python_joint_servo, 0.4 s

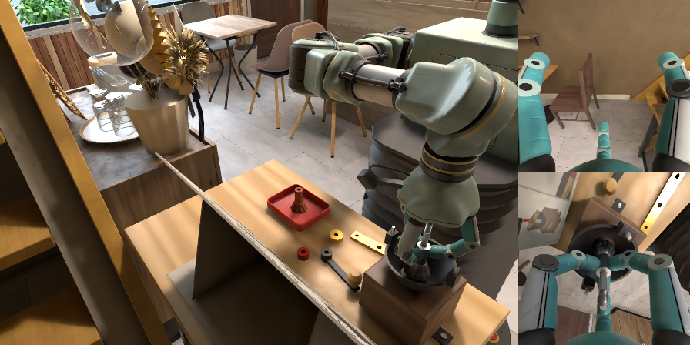R joints 102 -10 -85 77 -119 117 47, 427 155 137, 0 0 -100, -100 -4 0, 12, tips 0 -14 132, 12 6 132, -12 7 132. L joints -17 71 72 135 -141 83 -55, 399 509 381, 99 14 -7, 15 -89 43, 142, tips 0 82 147, 71 -41 147, -71 -41 147. Torso joints 244. Base. Camera 802 324 540, -43 -70 -57, -82 56 -7
right.servo_j([1.772, -0.173, -1.477, 1.353, -2.076, 2.045, 0.821])
right.gripper.move(0.012)
right.move_thumb(0.000, -0.014, 0.132)
right.move_index(0.012, 0.006, 0.132)
right.move_middle(-0.012, 0.007, 0.132)
left.servo_j([-0.297, 1.243, 1.251, 2.353, -2.455, 1.441, -0.961])
left.gripper.move(0.142)
left.move_thumb(0.000, 0.082, 0.147)
left.move_index(0.071, -0.041, 0.147)
left.move_middle(-0.071, -0.041, 0.147)
torso.move(0.244)
base.move(0.000, 0.000, 0.000)

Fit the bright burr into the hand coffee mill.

right.servo_j([1.730, -0.172, -1.465, 1.368, -2.125, 2.055, 0.826])
right.gripper.move(0.000)
right.move_thumb(0.000, -0.003, 0.125)
right.move_index(-0.003, -0.002, 0.120)
right.move_middle(0.003, -0.002, 0.119)
left.servo_j([-0.298, 1.240, 1.250, 2.354, -2.456, 1.439, -0.961])
torso.move(0.245)
